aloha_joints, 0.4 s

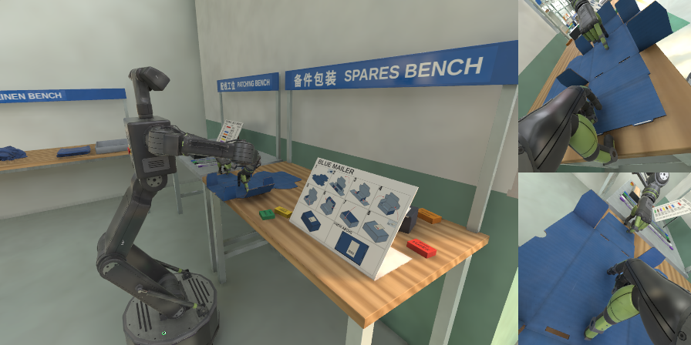R joints 80 33 -103 88 112 -41 -50, 469 -49 15, 0 2 -100, 2 100 2, 72, tips 15 -12 123, 15 106 124, 6 43 74, -10 40 66, -22 39 60. L joints 68 59 -91 79 130 -49 -80, 487 273 1, 4 -13 -99, -26 96 -14, 31, tips 15 -15 108, 16 -79 109, 6 -44 74, -10 -40 66, -22 -39 59. Torso joints 453. Base. Camera -119 -1263 543, 47 83 -31, 86 -50 -3
[1.181, 1.037, -1.586, 1.382, 2.278, -0.852, -1.399, 0.33, 0.015, -0.015, 0.108, 0.016, -0.079, 0.109, 0.006, -0.044, 0.074, -0.010, -0.040, 0.066, -0.022, -0.039, 0.059, 1.392, 0.583, -1.802, 1.528, 1.950, -0.718, -0.871, 0.75, 0.015, -0.012, 0.123, 0.015, 0.106, 0.124, 0.006, 0.043, 0.074, -0.010, 0.040, 0.066, -0.022, 0.039, 0.060, 0.453, 0.000, 0.000, 0.000]

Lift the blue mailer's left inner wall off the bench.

[1.177, 1.017, -1.590, 1.393, 2.263, -0.829, -1.375, 0.34, 0.016, -0.014, 0.108, 0.015, -0.079, 0.109, 0.006, -0.044, 0.075, -0.010, -0.040, 0.065, -0.021, -0.039, 0.059, 1.364, 0.575, -1.795, 1.499, 1.951, -0.714, -0.898, 0.75, 0.015, -0.012, 0.124, 0.016, 0.106, 0.124, 0.006, 0.044, 0.074, -0.010, 0.040, 0.066, -0.021, 0.039, 0.060, 0.453, 0.000, 0.000, 0.000]
